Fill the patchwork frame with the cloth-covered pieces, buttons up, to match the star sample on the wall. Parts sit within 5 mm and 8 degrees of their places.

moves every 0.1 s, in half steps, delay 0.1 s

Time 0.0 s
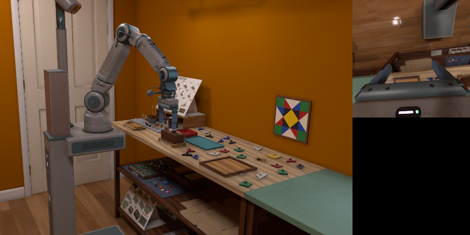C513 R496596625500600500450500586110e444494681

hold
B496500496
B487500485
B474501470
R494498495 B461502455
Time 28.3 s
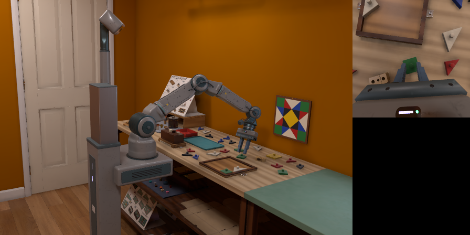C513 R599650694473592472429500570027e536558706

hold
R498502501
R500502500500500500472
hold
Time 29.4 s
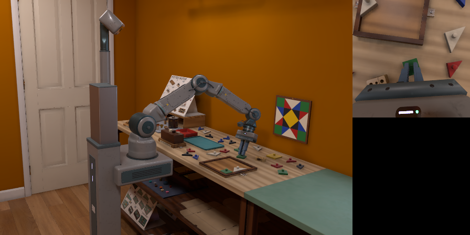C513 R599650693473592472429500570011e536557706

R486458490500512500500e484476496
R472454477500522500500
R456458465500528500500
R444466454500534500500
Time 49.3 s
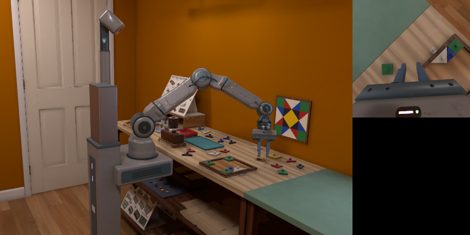C513 R619636638497592461400499507027e541550679

R599522510501462498500
R581532505501470498500
R559536503501480498500
R534534502499490498500
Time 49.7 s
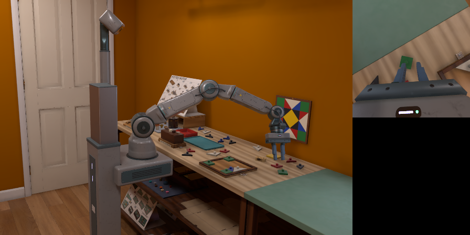C513 R636640639505592461401499487027e548561676

R513524502499496498500
R502512501
hold
hold
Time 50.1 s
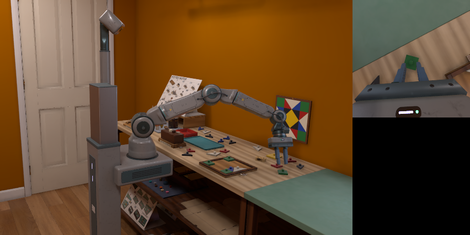C513 R639645639506592461401500484027e551566675

hold
R501510496
R503520489500498500500
R504526486
R503524489
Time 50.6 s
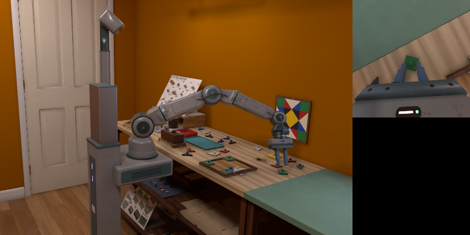C513 R639648638507592461401500483027e552568674

R501520491
R500514494
hold
hold
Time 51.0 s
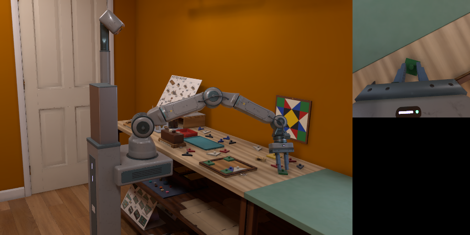C513 R639651636507592461401500483027e553570673

R500500500500500500472
hold
hold
hold
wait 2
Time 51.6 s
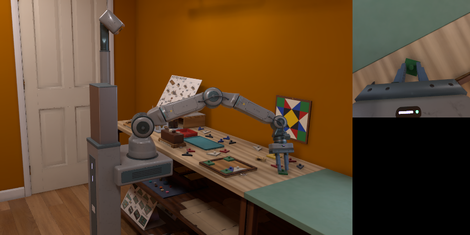C513 R639651636507592461401500483025e553570673

hold
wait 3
R500490500
R500478500
R492462502500494500500
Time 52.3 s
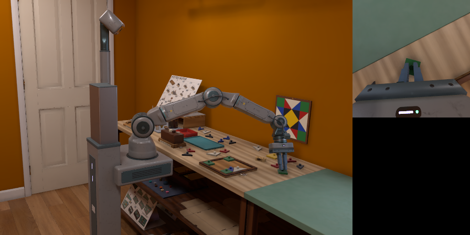C513 R639650636507592461401500483011e553570673

R482456503500488500500
R465454509500478500500
R448458514501470502500
R435466520500466500500
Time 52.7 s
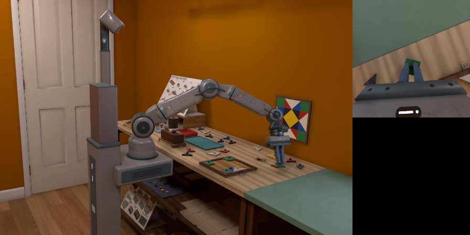C513 R634641637511592463404500471011e548559674

R427474520500464500500
R423482521501462502500
R423488521501462502500
R423496521500464500500
